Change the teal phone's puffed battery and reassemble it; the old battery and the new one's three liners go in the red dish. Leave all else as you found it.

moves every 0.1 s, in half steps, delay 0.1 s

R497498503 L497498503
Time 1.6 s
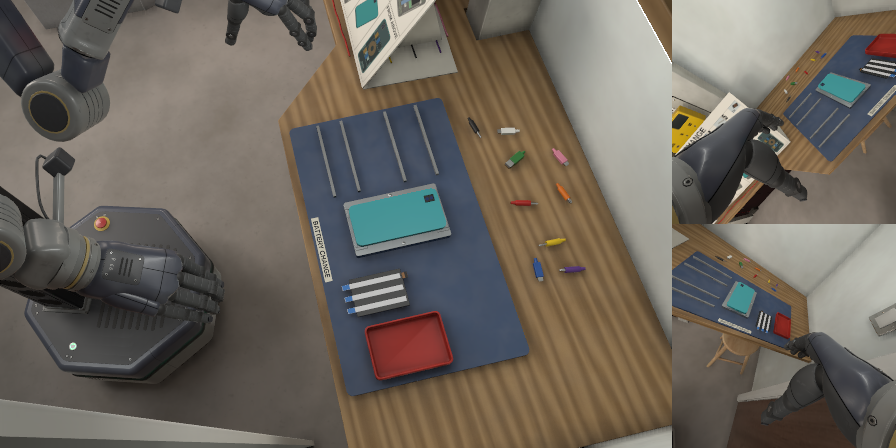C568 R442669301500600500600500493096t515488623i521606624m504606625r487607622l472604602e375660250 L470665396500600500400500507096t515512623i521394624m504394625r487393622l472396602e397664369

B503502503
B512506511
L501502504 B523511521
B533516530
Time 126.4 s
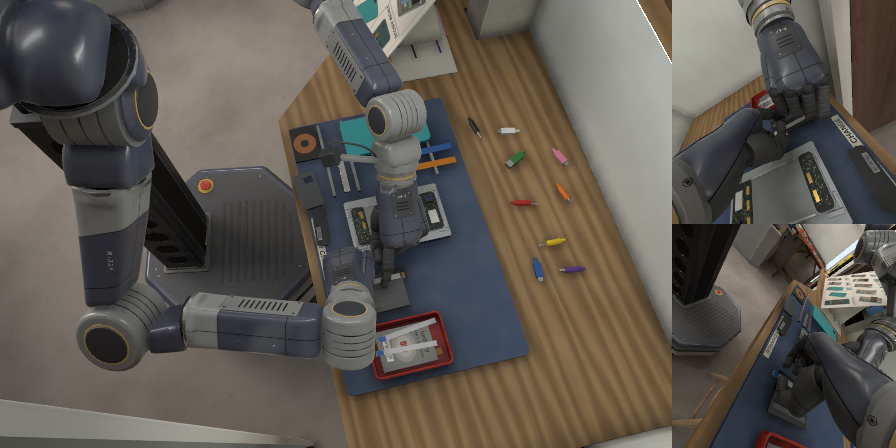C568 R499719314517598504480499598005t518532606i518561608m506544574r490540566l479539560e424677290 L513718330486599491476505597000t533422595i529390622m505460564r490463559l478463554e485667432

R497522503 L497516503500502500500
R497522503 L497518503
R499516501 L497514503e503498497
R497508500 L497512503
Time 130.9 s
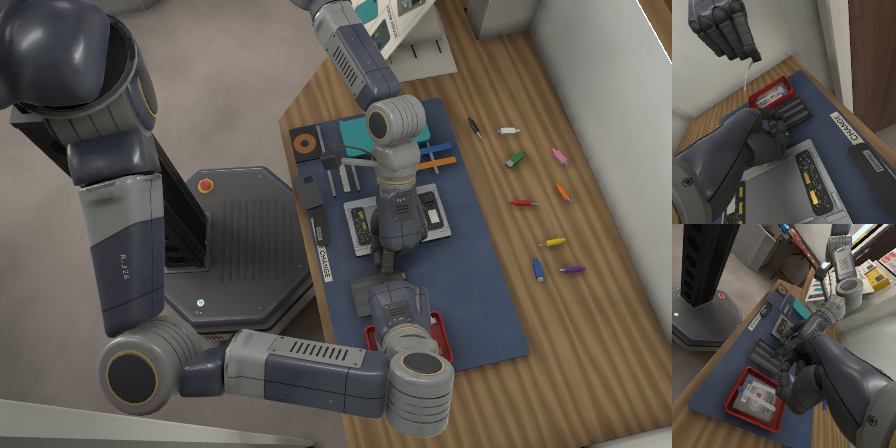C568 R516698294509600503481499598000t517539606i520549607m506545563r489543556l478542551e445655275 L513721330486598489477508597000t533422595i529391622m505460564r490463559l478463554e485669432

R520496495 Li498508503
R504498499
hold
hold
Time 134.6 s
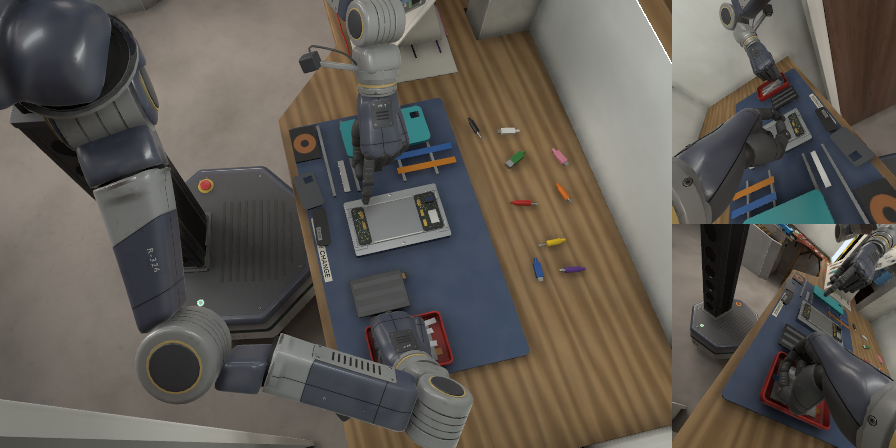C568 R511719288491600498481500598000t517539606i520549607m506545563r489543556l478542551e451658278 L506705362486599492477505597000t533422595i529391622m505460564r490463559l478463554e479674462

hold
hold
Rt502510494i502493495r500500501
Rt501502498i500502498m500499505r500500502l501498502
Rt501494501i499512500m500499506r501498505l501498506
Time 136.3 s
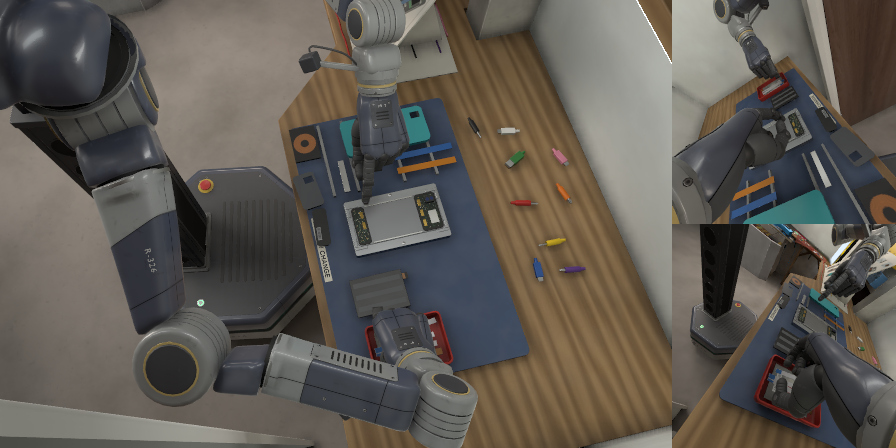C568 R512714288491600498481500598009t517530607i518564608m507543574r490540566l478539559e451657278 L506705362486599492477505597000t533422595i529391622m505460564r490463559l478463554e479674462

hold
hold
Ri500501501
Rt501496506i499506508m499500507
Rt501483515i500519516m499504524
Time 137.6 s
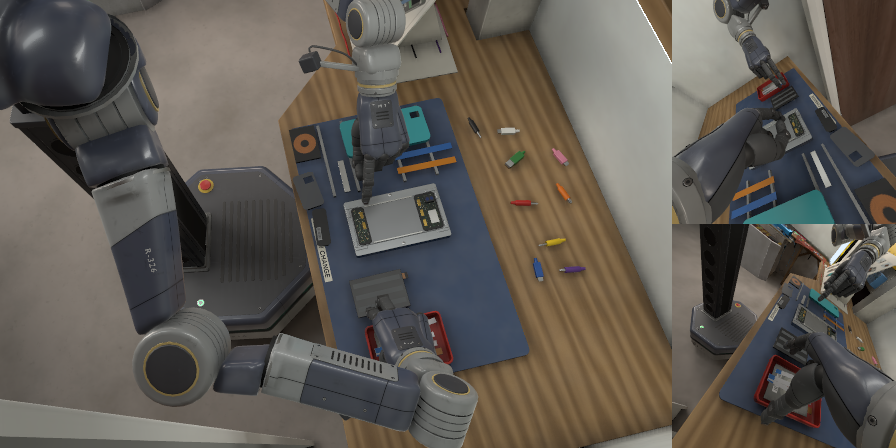C568 R512714288491600499481500598096t515488623i523606624m506605625r490540566l478539559e451657278 L506705362486599492477505597000t533422595i529391622m505460564r490463559l478463554e479674462

Rt500500501 Lt498520520i495501501m500500502r500500501
Lt492549531i490502502m501499505r500499503l501499501
Lt486574525i491503502m501497509r500499504l501499503
Lt486564510i492504501m501498507r500499504l501499504
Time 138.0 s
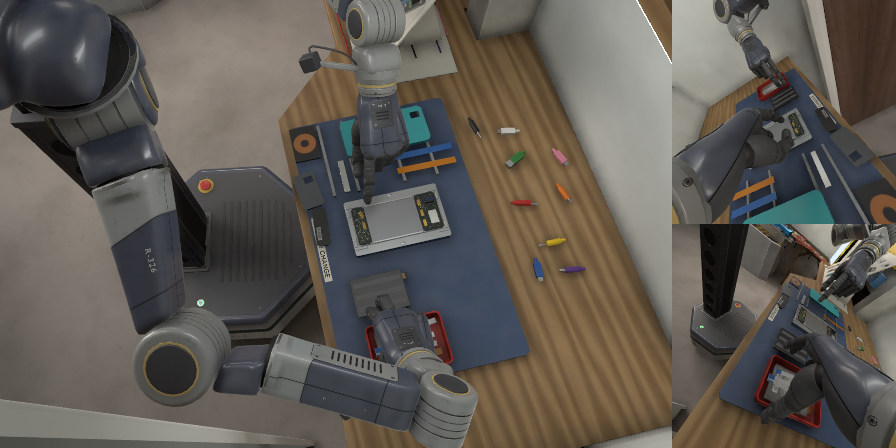C568 R512714288491600499482500598096t515489623i523606624m506606625r490540566l478539559e451657278 L506705362486599492477505597002t531442615i523391622m506459566r490462560l478463555e479674462

Lt489545497m500498505
hold
Lr500499501l500499501
Lr500499501
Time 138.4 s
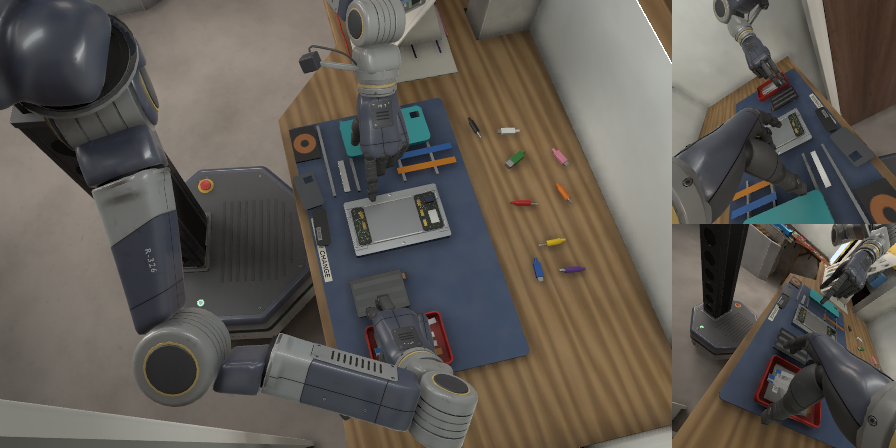C568 R512714288491600499482500598096t515488623i523606624m506606625r490540566l478539559e451657278 L506705362486599492477505597069t516509624i516395624m506457574r490461564l479462558e479674462

Lr500499501
Lr500499501
Lr500499501
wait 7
R498496504t500503501i500497501m500497500
R500492506500506500500t500501501i500498501m500498501
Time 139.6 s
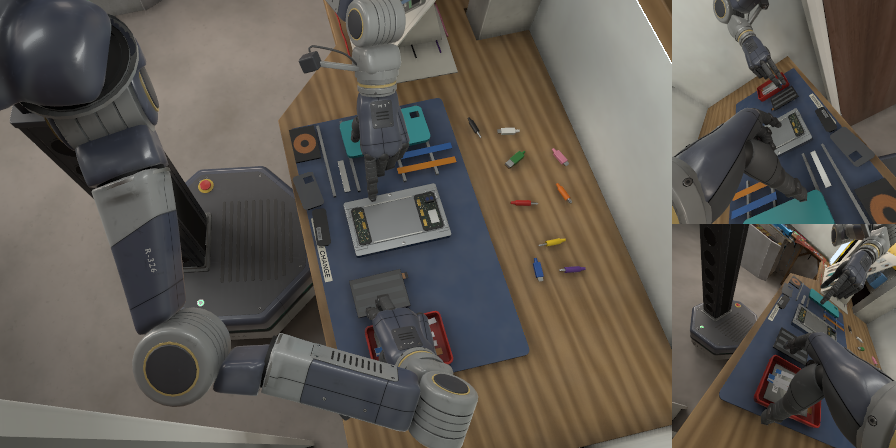C568 R512714288491600498482500598096t515488623i523606624m506606625r490540566l478539559e451657278 L506705362486599492477505597072t515513623i515395624m506457574r490460566l478461559e479674462

R498486507499512499500m500499500
R498488513499522499500e478504496
R496494517499530499500e469510498
R496496520500532497500i500501500e464518502
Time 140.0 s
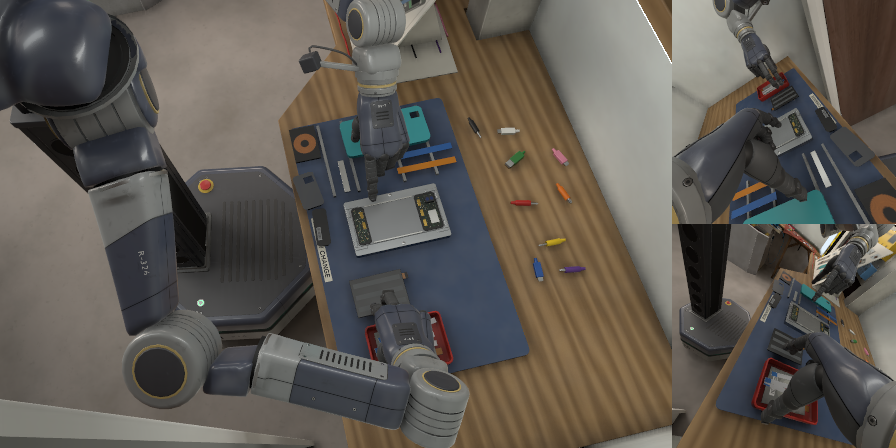C568 R512712290491600499494501600096t515489623i523603625m506604625r490540566l478539559e448657277 L506705362486599492477505597072t515513623i515395624m506457574r490460566l478461559e479674462

R498494518500534497500
R496496520499536499500
R496496520499536499500
R498496518499536499500
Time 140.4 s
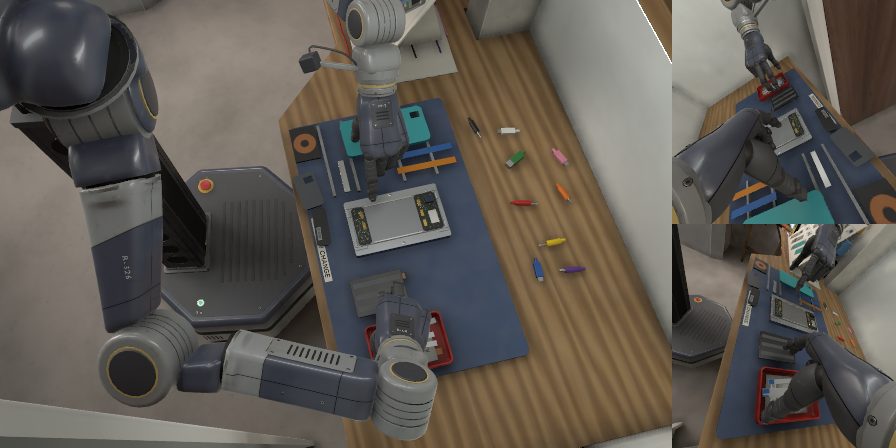C568 R511712294493600500521501598096t515489623i523604625m506604625r490540566l478539559e439662278 L506705362486599492477505597072t515513623i515395624m506457574r490460566l478461559e479674462

R498496518499536499500
R496496520497534497500e462518512
R496496520497534497500e464516514
R497494521500536497500e466518516
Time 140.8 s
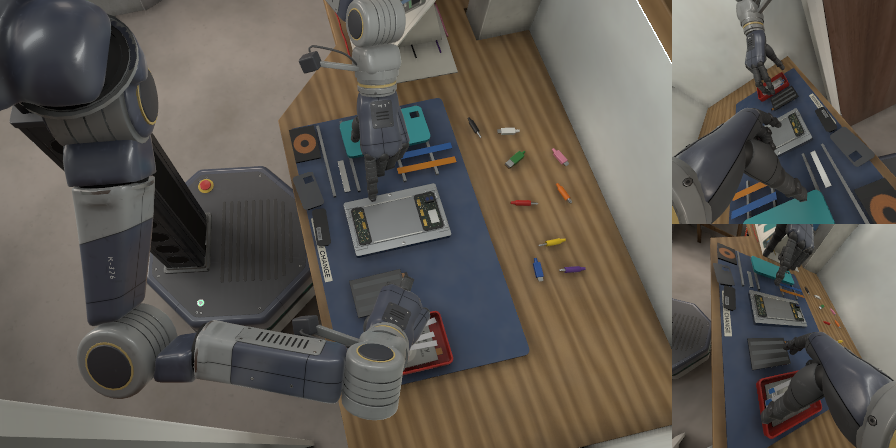C568 R511711298494600500546502589096t515489623i523604625m506604625r490540566l478539559e431667281 L506705362486599492477505597072t515513623i515395624m506457574r490460566l478461559e479674462

R499496520500536497500
R498496518499534499500
R496496520499534499500
R497496521497536497500
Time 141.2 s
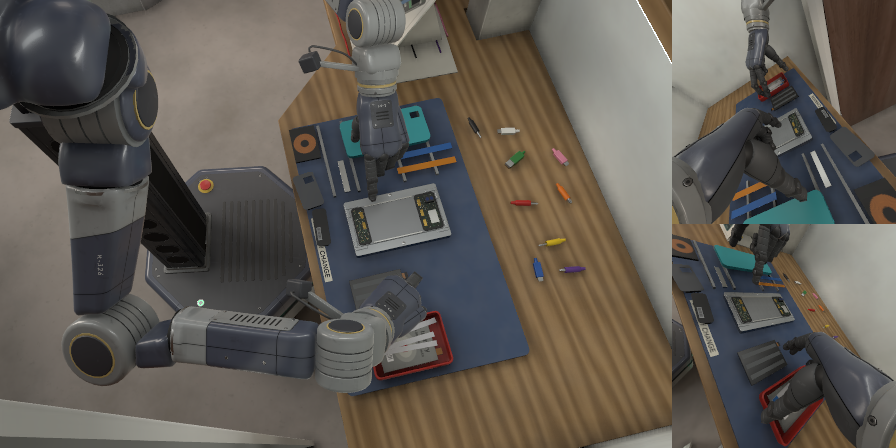C568 R511711302496600501569502573096t515489623i523604625m506604625r490540566l478539559e423671285 L506705362486599492477505597072t515513623i515395624m506457574r490460566l478461559e479674462

R497496521497536497500
R496494520499534499500
R498496518499534499500
R499496517499530499500
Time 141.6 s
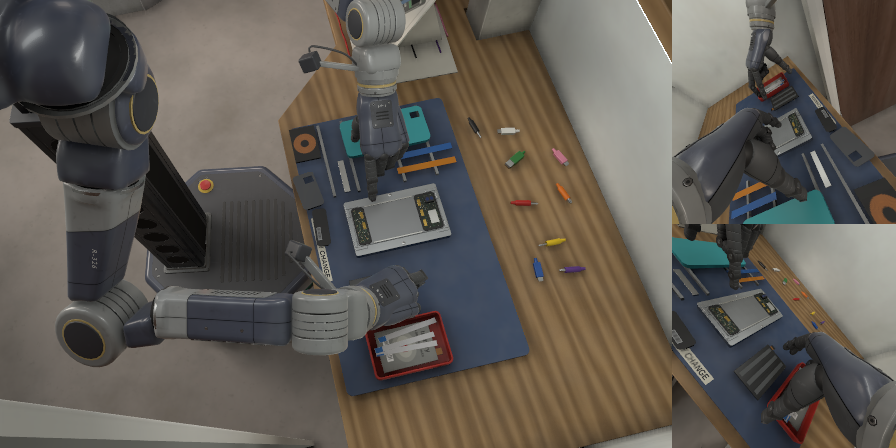C568 R511710306498600501586502551096t515489623i523604625m506604625r490540566l478539559e418677292 L506705362486599492477505597072t515513623i515395624m506457574r490460566l478461559e479674462

R499494517500524497500e498540552
R499496514499524496500e521574607
R498504515499528499500e538582645
R495512515499526501500e540560641
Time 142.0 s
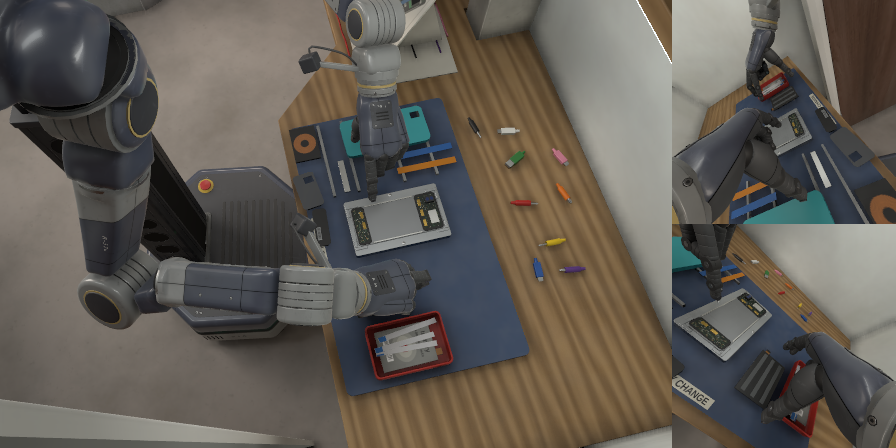C568 R512710309501600501595499532096t515489623i523604625m506605625r490540566l478539559e418687306 L506705362486599492477505597072t515513623i515395623m506457574r490460566l478461559e479674462

R495524510499516501500e532534614
R496532504499506501500e521518581
R497522503
hold
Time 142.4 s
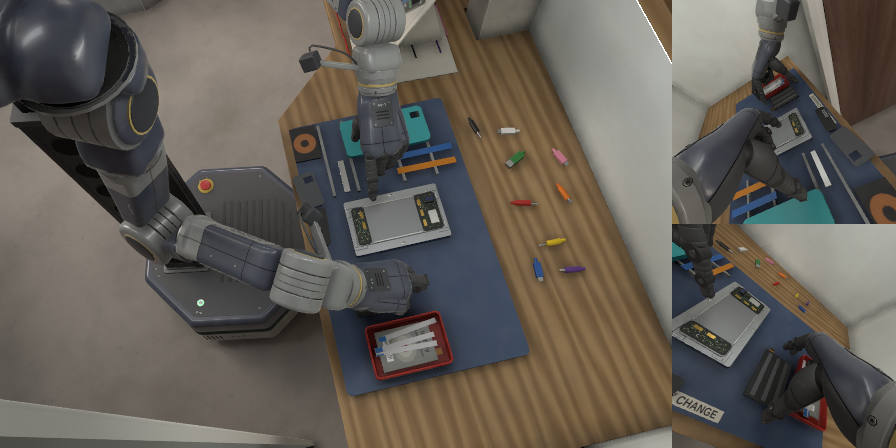C568 R511715311500600501598500522096t515489623i523604625m506605625r490540566l478539559e425696332 L506705362486599492477505597072t515513623i515395624m506457574r490460566l478461559e479674462

hold
hold
R497498503
hold
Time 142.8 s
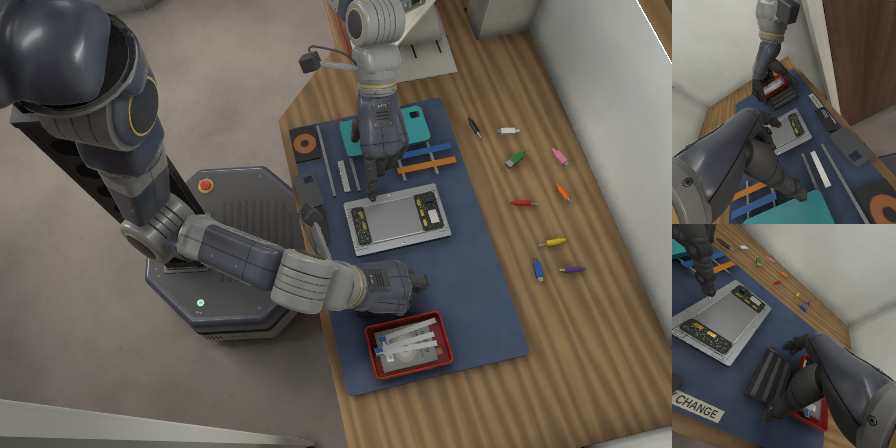C568 R511715311500600500598500522096t515489623i523604625m506605625r490540566l478539559e425696333 L506705362486599492477505597072t515513623i515395624m506457574r490460566l478461559e479674462

hold
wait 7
R497508500
R496516501
R497518503
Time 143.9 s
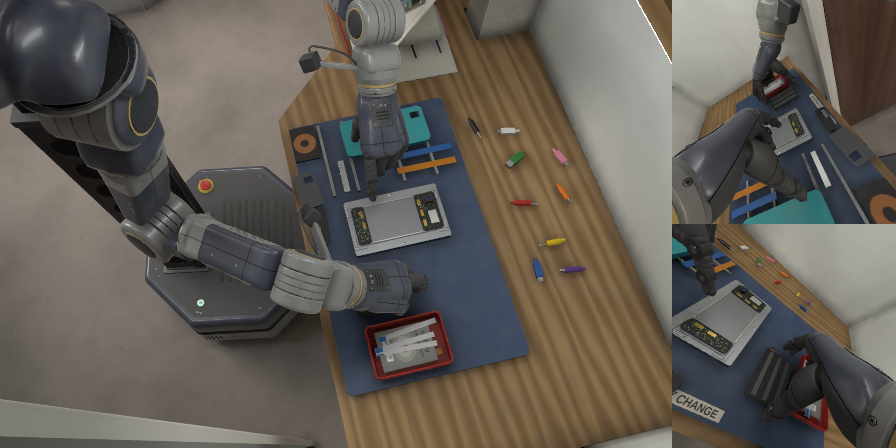C568 R511716310500600500598500522096t515489623i523604625m506605625r490540566l478539559e425696334 L506705362486599492477505597072t515513623i515395624m506457574r490460566l478461559e479674462

R497516503
R497512503
R499510501
hold
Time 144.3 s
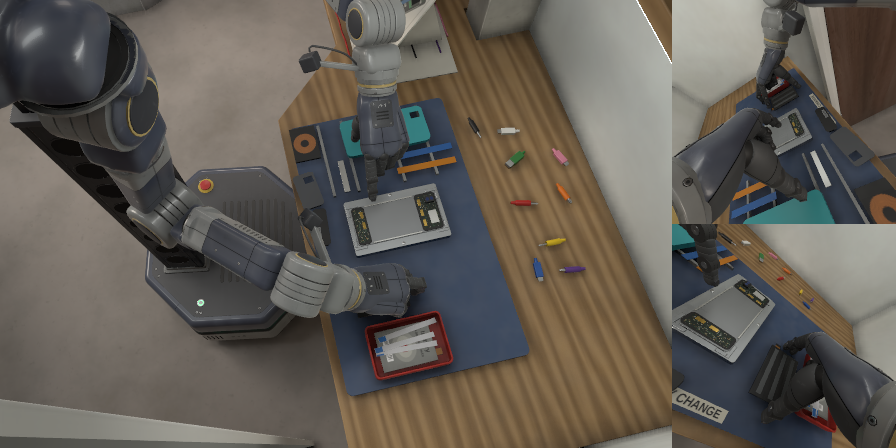C568 R511720311500600501598500522096t515489623i523604625m506605625r490540566l478539559e427697340 L506705362486599492477505597072t515513623i515395624m506457574r490460566l478461559e479674462

hold
hold
Rt500506501i500496501m500496500
Rt500514501i500487501m500488500
Rt500514500m500487500
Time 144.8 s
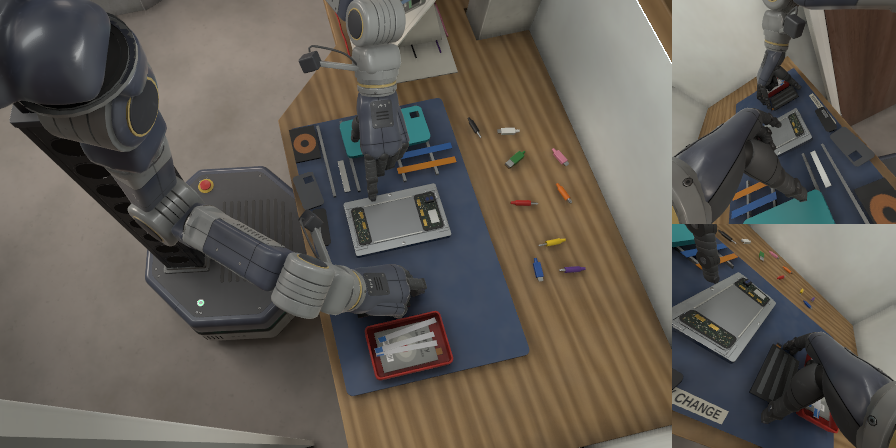C568 R511721311500600500598500522096t515491624i523603625m506604625r490540566l478539559e427697340 L506705362486599492477505597072t515513623i515395624m506457574r490460566l478461559e479674462

Rt500504500m501495501
Rt500508502i500501501m500499501r500500499
Rt500517502i499495502m500494500r500500497l501500498
Rt501526502i499491502m500490500
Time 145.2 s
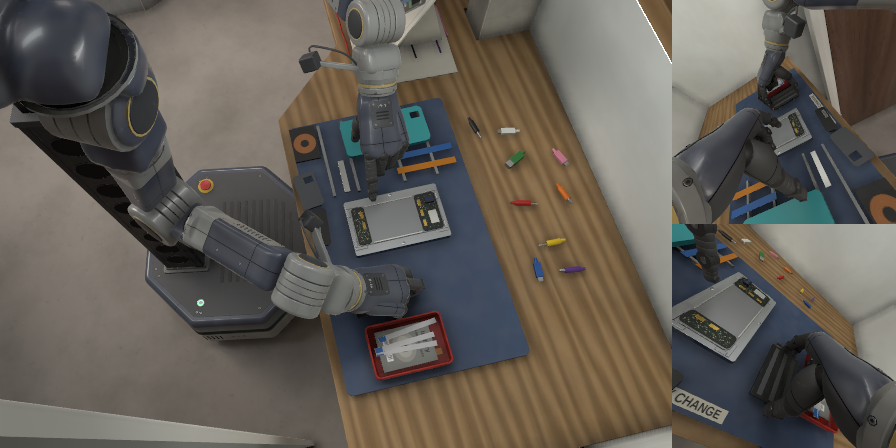C568 R511721311500600500598500522086t515496624i524597626m506597626r490540566l478539559e427697340 L506705362486599492477505597072t515513623i515395624m506457574r490460566l478461559e479674462

Rt501523502i499489502m500489500r500500497l501501497
Rt501523501i500488502m500487500r500500497
Ri500488501l501500498
Rr500500497l500500498
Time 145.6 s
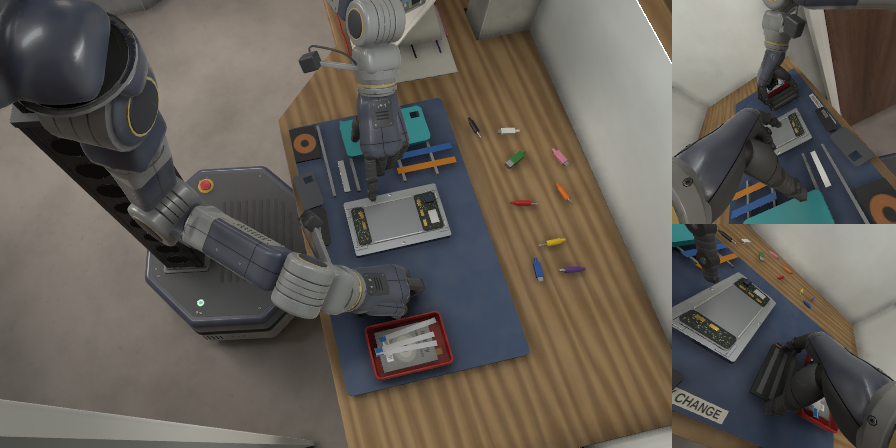C568 R511720311500600500598500522084t515499625i523598626m506598625r490540562l479540556e427697340 L506705362486599492477505597072t515513623i515395624m506457574r490460566l478461559e479674462

Rl500500498
hold
Rr500501497l500501498
R497500500
hold
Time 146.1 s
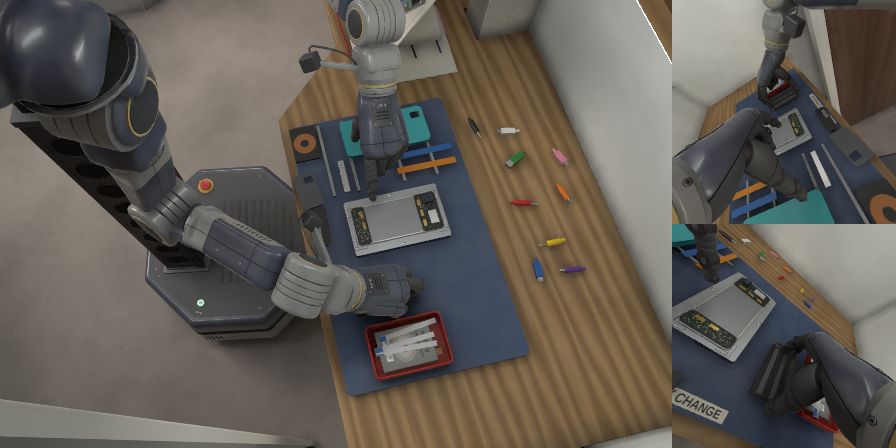C568 R511720311499600500598500522083t515499625i524597626m506597625r490541559l479540553e427697340 L506705362486599492477505597072t515513623i515395624m506457574r490460566l478461559e479674462

Rr500501499l500501499
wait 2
Rr500501499l500500499
hold
Lt500497501i499507502
R499496501 L500496497497500500500t500488502i500518502
R499492501 L499492493492500500500
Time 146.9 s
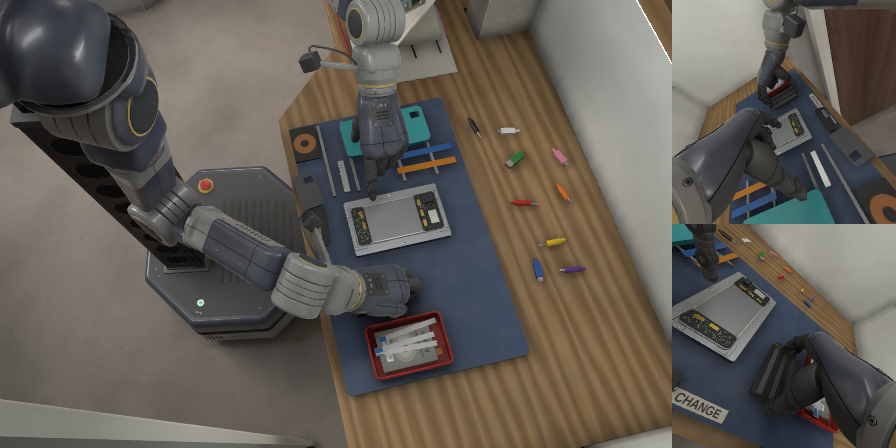C568 R511720311499600500598501522083t515499625i524597626m506597625r490543556l478542551e427697340 L506705362486599491477505597068t515511623i515399625m506457574r490460566l478461559e479674462

R497486503e503502497 L499488490487502498500t500488500i500512500
R497478503e503502492 L499484487485502498500t500491500i500504500
R498466504503500500500e502498469 L501482483482502498500t500490500i500505500
R499454501506500500500 L502480482479502497500t500494500i500500499
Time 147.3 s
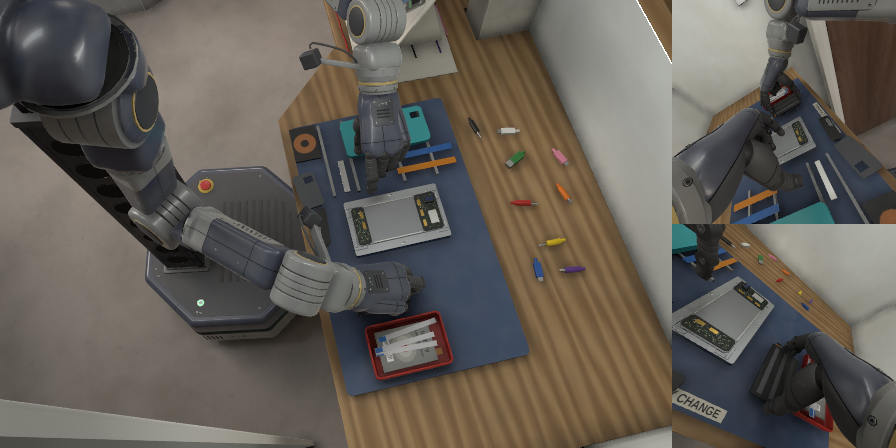C568 R511717311499600501598500522083t515499625i524597626m506597625r490543556l478542551e427697339 L506703359487597482478515596045t515496625i515414626m506457574r490460566l478461559e477676462

R503454503515500502500 L503480479479502497500t500492500i500510500m500500499r500500499
R505460503527500506500 L503480479479502497500t500501500i500502500m500500501r500500501
R507462505532500506500 L503480479478502496500t500498499r500500501
R508462506534500508500 L503480479476502497500t500499500m500500501
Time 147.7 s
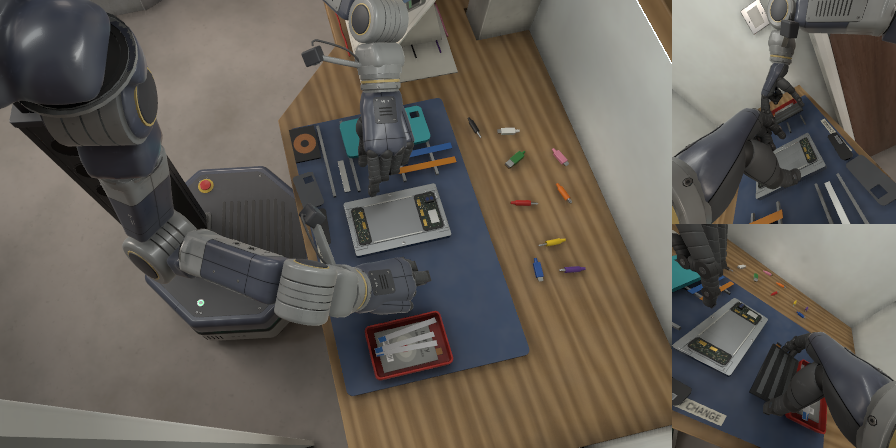C568 R512708312496599515598500522083t515499625i524597626m506597625r490543556l478542551e428695325 L507698354489593466480531593037t515490625i515420625m506457574r490460566l478461559e475678461

R508462509535500509500 L503478479476502497500i500499500
R508466509536500508500 L501478480478502496500t500499500
R507470507535500506500 L501480480479502497500
R507472507534502508500 L501480480477502499500
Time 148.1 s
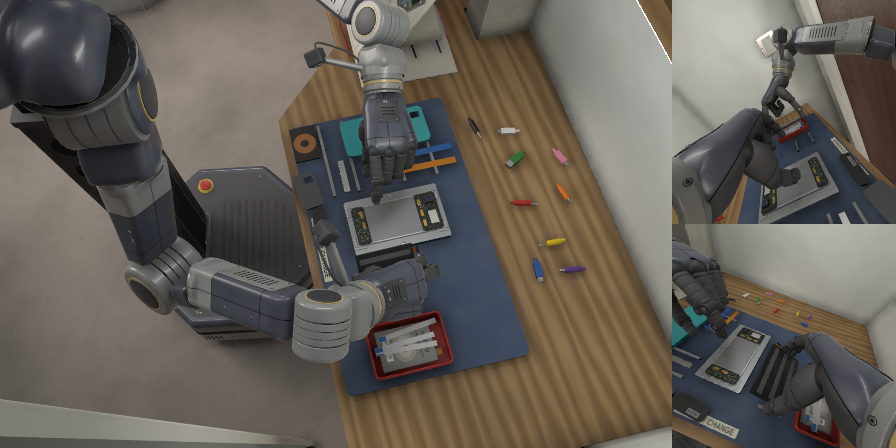C568 R514700314491591541598500522083t515499625i524597626m506597625r490543556l478542551e431691312 L508693348490587451483547587036t515488625i515419625m506457575r490460566l478461559e471681459

R507476507534500508500 L503480479476502497500
R508480509535500506500 L503482479476502497500
R508482509535500506500e509492484 L502480482476502497500
R508486509534500508500 L505482485478502496500
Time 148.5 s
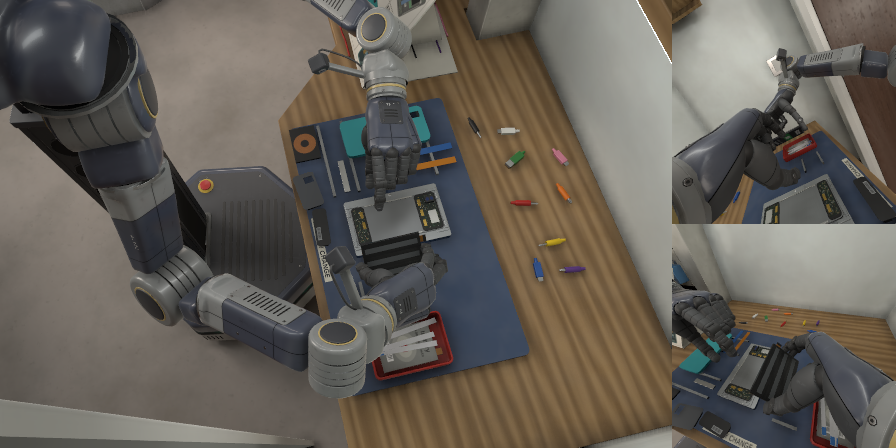C568 R516694317486576563598500522083t515499625i524597626m506597625r490543556l478542551e435689307 L509689342490577437485562577035t515488624i515419625m506457575r490460566l478461559e469684456

R507488507534500508500 L506484486478502496500
R508490509534502508500 L508486491476502497500
R506492510534502508500 L509488495477502499500
R506492510534500508500t501522500i499488501 L510490496477502499500
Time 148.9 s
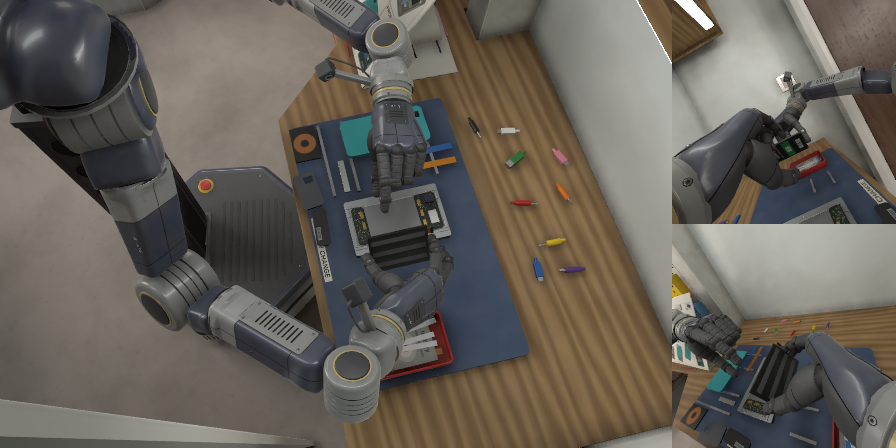C568 R518691319482556581598500521083t515499625i524597626m506597625r490543556l478542551e437688305 L512685339491565424488575565035t515488624i515419625m506457575r490460566l478461559e466686452

R506492510535500506500 L514490498478502496500
R506492510534500508500 L516490499478502496500
R508492512534500508500 L514492501476502497500
R508492512534500508500 L513492502476502497500
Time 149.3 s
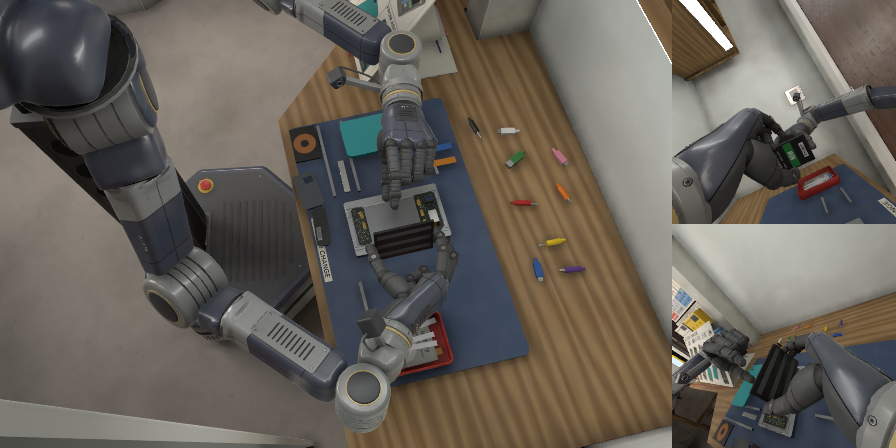C568 R520689321479532592598500522083t515498625i524596626m506597626r490543556l478542551e440688306 L515683338491551415491585552035t515488624i515419625m506457575r490460566l478461559e465687448

R506492513535500509500 L514492504478502496500
R505492514535502509500 L517492504479502497500
R504492513534502508500 L517494504479502497500
R505492512535500506500e505502506 L514494504479502497500
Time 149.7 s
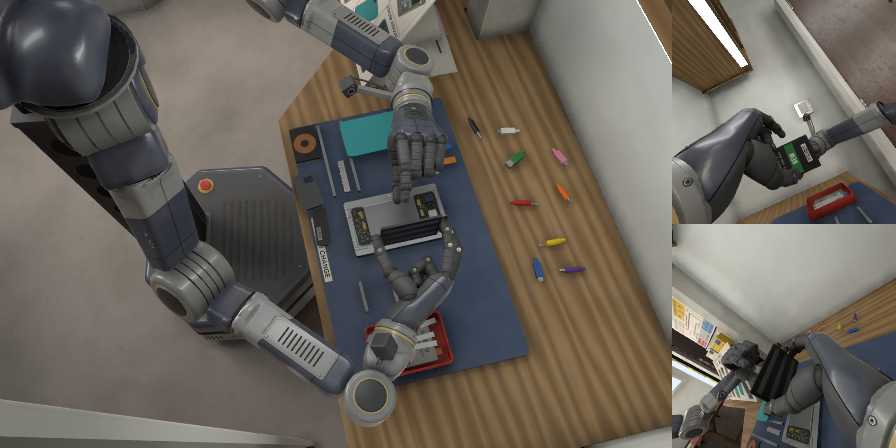C568 R522686324479505598598500521083t515498625i524596626m506597626r490543556l478542551e442689309 L519681338490536407493593537035t515488624i515419625m506457575r490460566l478461559e466687443

R506492513532500506500 L511496501483502499500
R506494513528500507500 L509496498486502499500
R504494510522500504500 L507498493490500498500
R501494507515500502500 L505500488496500498500
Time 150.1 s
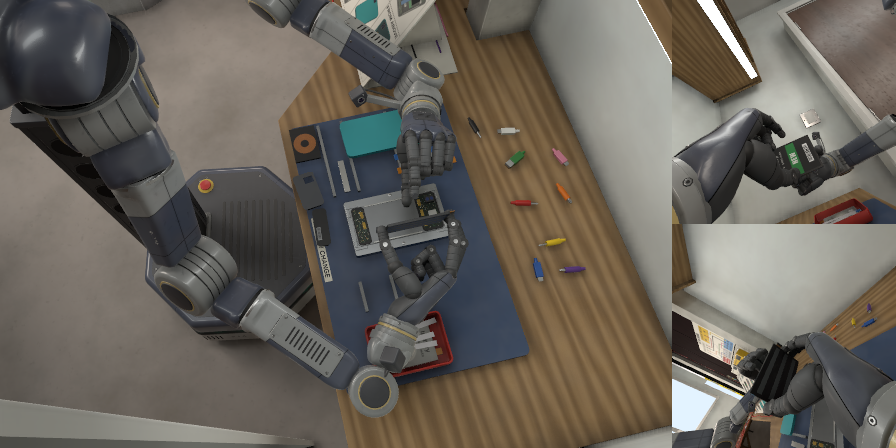C568 R524684326479481596598500521083t515498625i524596626m506597626r490543556l478542551e443690311 L522680337489524404494597525035t515488624i515419625m506457575r490460566l478461559e468684438

R500496506508500503500
hold
hold
hold
hold
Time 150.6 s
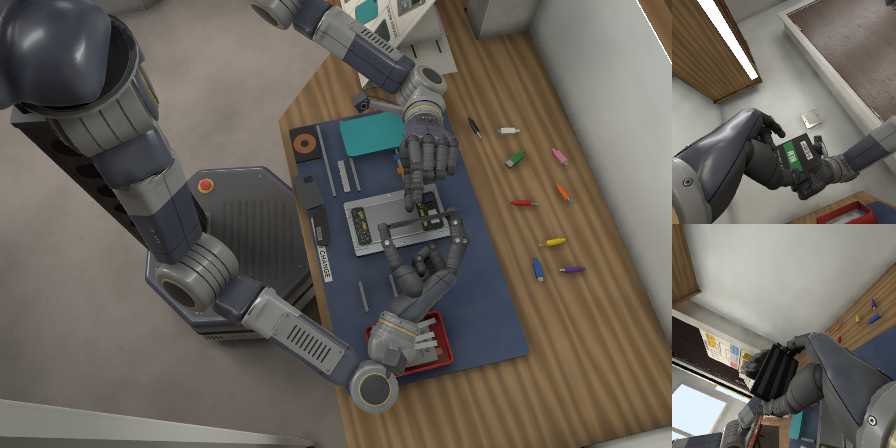C568 R524684326479475595598501521083t515498625i524596626m506597626r490543556l478542551e443691313 L523680335489523403495597524035t515488624i515419625m506457575r490460566l478461559e470683435

L500500494503500500500
L501502489507500502500
L501502486510498502500e510494502
L499502487507498502500e510494502
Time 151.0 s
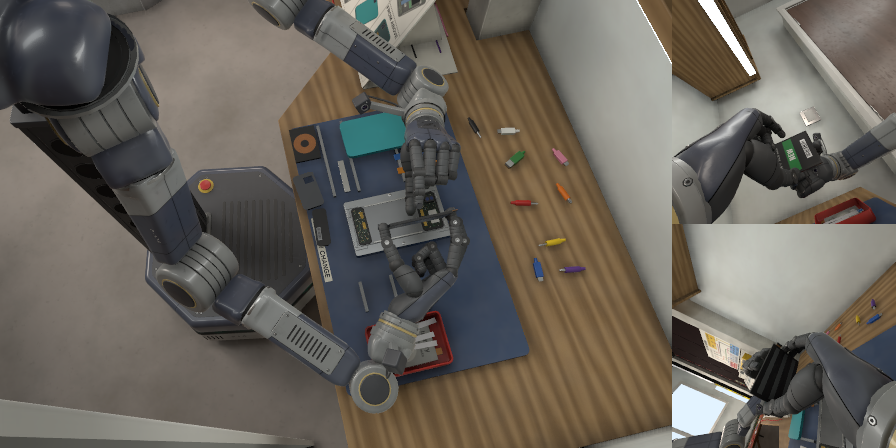C568 R524684326480475595598501521083t515498625i524596626m506597626r490543556l478542551e443691313 L523681333489527404494596528035t515488624i515419625m506457575r490460566l478461559e470682435

L501502489504500502500
L499502490503500500500
L498500494
Rt502524501i499488502m499489499
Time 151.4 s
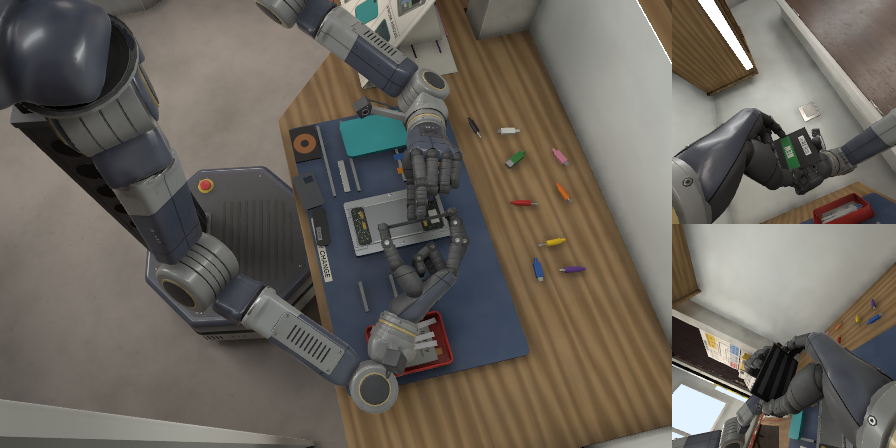C568 R524684326480475595598501521083t515498625i524596626m506597626r490543556l478542551e443691313 L524681331489530405493595531035t515488624i515419625m506457575r490460566l478461559e472681435

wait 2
Li500508500
Lt500497500i500503500
Lt500492500i500507500m500500498r500500498l500500499
Lm500500497r500500497l501500498
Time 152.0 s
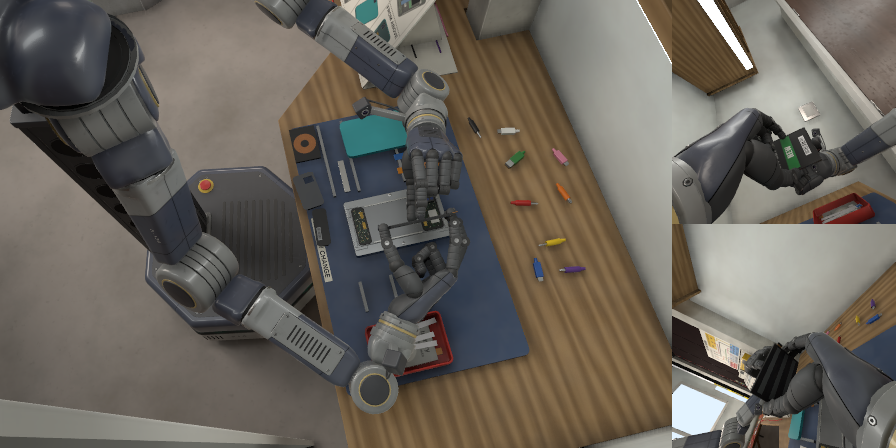C568 R524684326480475595598501521083t516498625i523596626m505596625r490543556l478542551e443691312 L524682331490530405493595531034t515488624i515421625m506457575r490460566l478461559e472681434

Lt500491499i501508499m500500497
Lt500492499i501508499m500500497r500500497l500499498
Lt500492499i501509499m500500497l500499498
Lt500491499i501510499m500500497r500500497
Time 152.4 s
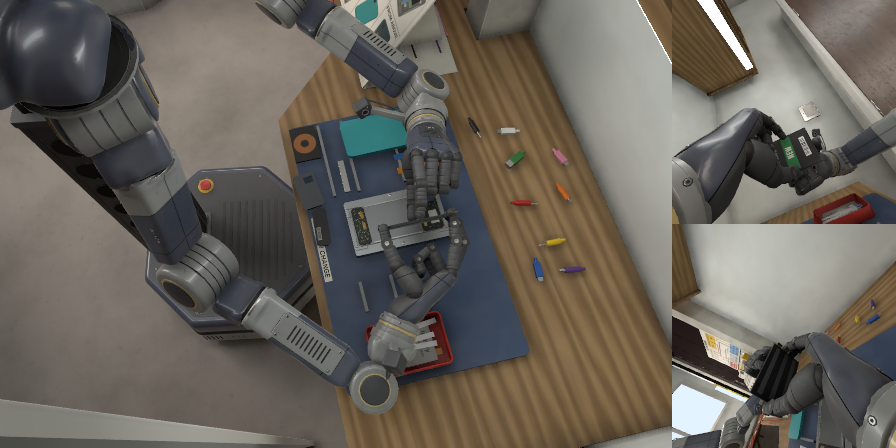C568 R524684326480475595598501521083t516498625i523596626m505596625r490543556l478542551e443691312 L524681331490530405493595530029t516483624i515422625m506456571r490460563l479461557e472681435

Rt500524501 Lt500490498i501511498m500500497r500499498l500500498
Lt500489498i501513498
Lt500488498i501514498m500499498r499499498l500499498
Lt500486498i501515498m500499498
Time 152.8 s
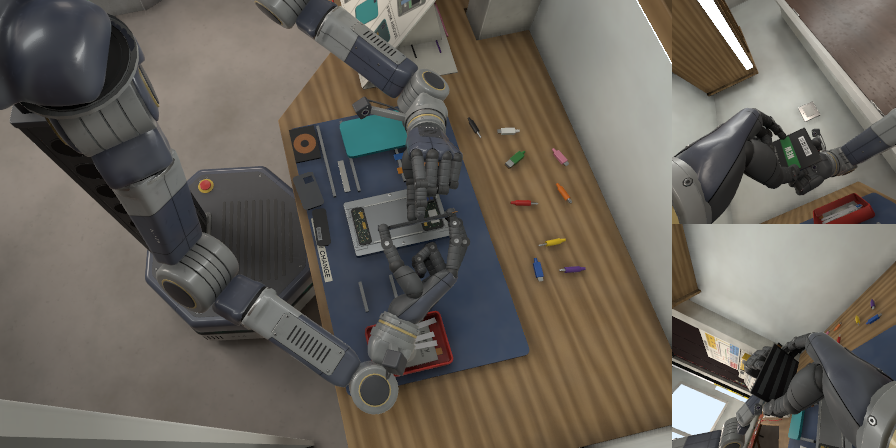C568 R524684326480475595598501521083t515498625i523596626m505596625r490543556l478542551e443691312 L524681331490530405493595531029t515483624i515422625m506456567r490459560l478460554e472681435

hold
Rt501512501i500494501m500495500 Lt501484497i502517497m500500498r500499498l500500499
Rt501500500i500499500m500499500 Lt501483497i502518497
Rt500498500i500502500m500501500 Lt501481496i502519496r500499498l500500499
Rt500498500i500503500m500503500 Lt501480496i501521496m500500499l500499499
Rt500498500i500504500m500504500
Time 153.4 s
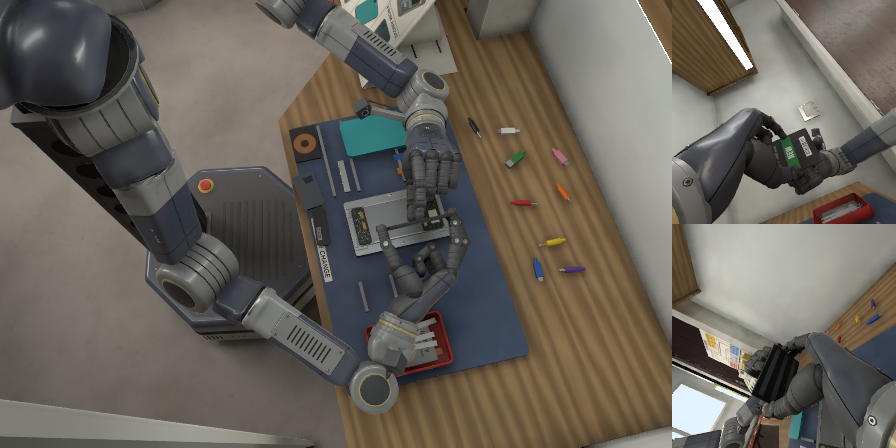C568 R524684326479475595598501521088t514495624i523598626m505598625r490543556l478542551e443691312 L523682331490530405493595531029t515483624i516422626m506456564r490458557l478459552e472681434

Rt501494499i500505499m500508500r500499502l500499501
Rt501494499i500505499m501507500r500498506l501498505 L499496501500500500500
Ri501503499r500499505l501499504
Rr500499503l501498504
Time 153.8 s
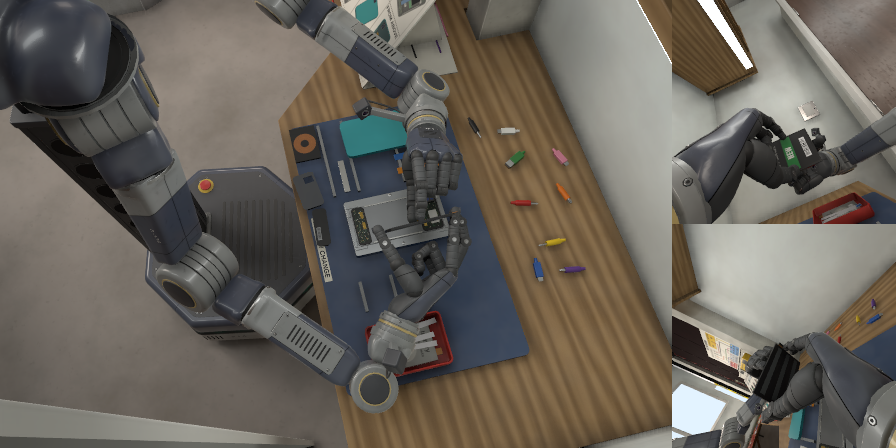C568 R524684326479475595598501521096t515489623i523604625m506606625r490541560l478540554e443691313 L524682330490530405493595531030t515484624i515423626m506456564r490457557l478458552e472681434

Ri501501500r500500502l500499504
R497500500i500501500r500500502
R499500493r500500502l500501503
R502502485r500500502l501500502
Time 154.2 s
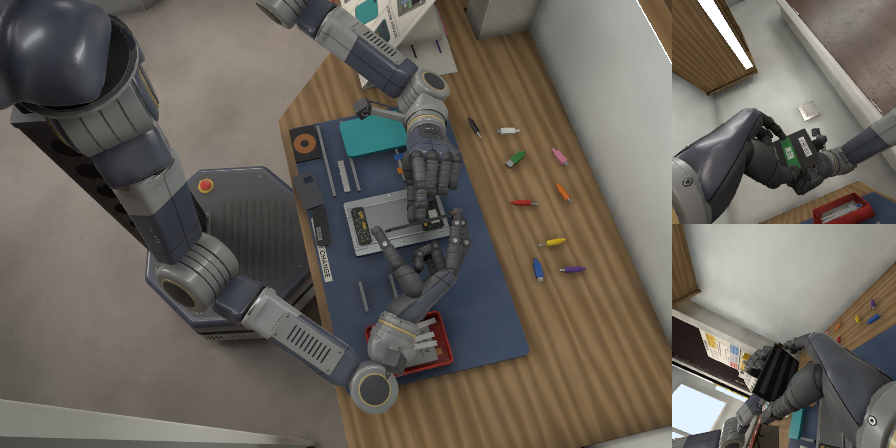C568 R524684326480475595598501521096t515488623i524605625m506606625r490541563l478539558e443691312 L524682330490530405493595531030t515484624i515423626m506456564r490457557l478458552e472681434

R503504476r500500502 Lm500499499r500499499l501500499
R505508466r500500502
R508510458499500499500
R507510456493498495500 L498500504504500502500
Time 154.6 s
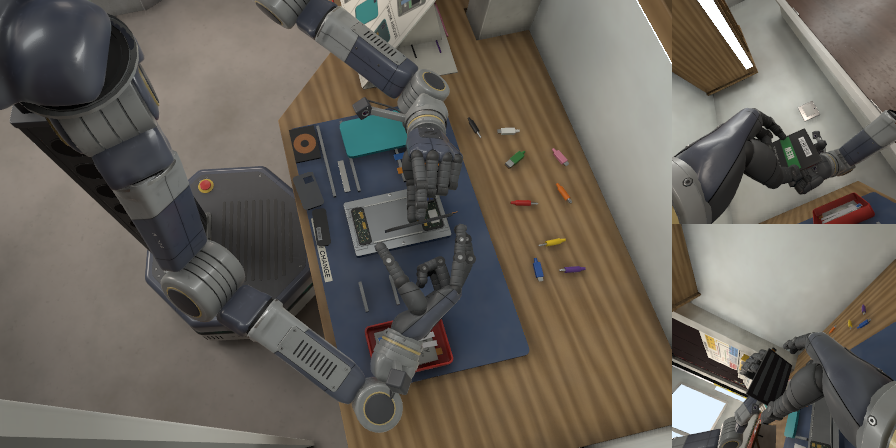C568 R525686319480475595598501521096t515488623i524605624m506606625r490541565l479539560e446688309 L524682330490530405493595531030t515484624i515423626m506455563r490457556l478458551e472681434

R502508460482496489500 L495504507511500503500
R497504473473494484500 L494506511520500504500
R492502485468492485500 L494508511527500506500
R489500494467492484500 L494510514532500506500
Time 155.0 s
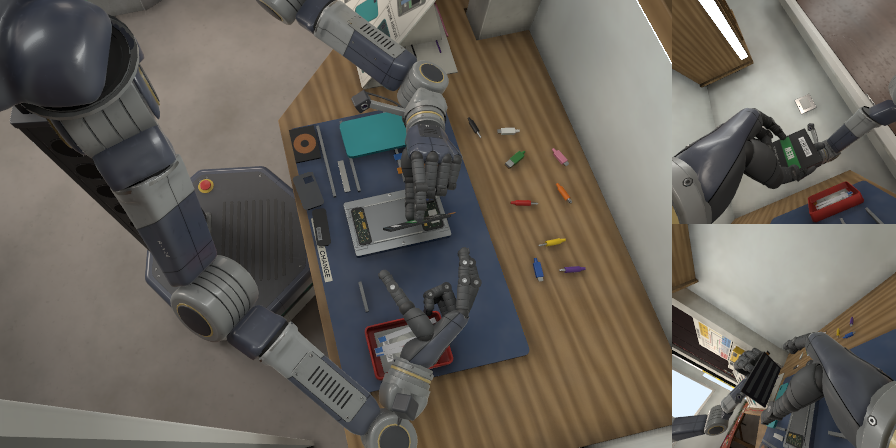C568 R526688311475492596597496525096t515488623i524605624m506606625r490541565l479539560e452682301 L523684332489540409490590542030t515484624i515423626m506455563r490457556l478458551e472682437

R489498497468492483500 L492512515535500506500
R490498498468494483500e495486480 L494512514534500508500
R490500498467494484500 L495514512534500508500
R489500497467492484500 L495514512535502506500
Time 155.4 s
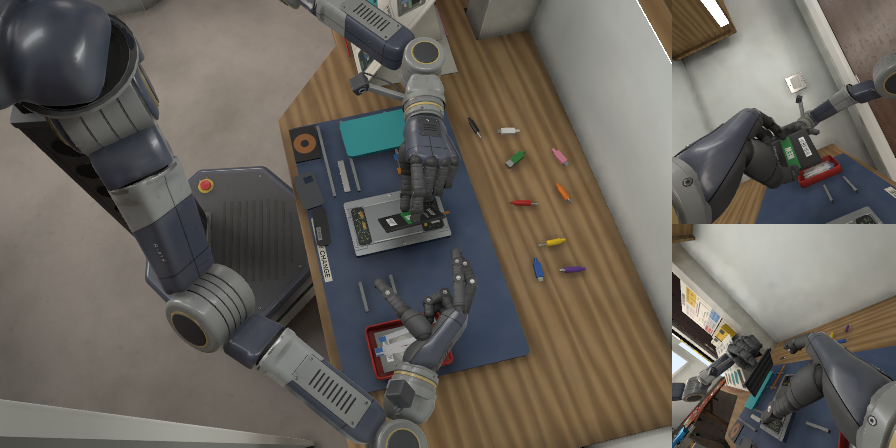C568 R524690310470519594594491532096t515488623i524605624m506606625r490541565l479539560e452679296 L522688335486562423486576563030t515484624i515423626m506455563r490457556l478458551e474681445

R489500497468492483500 L492514512536502508500e538466525
R490500498468494483500 L492512512535500509500e541460522
R489500499468494483500 L494514514535500509500
R489500499467492484500 L494514511536500508500
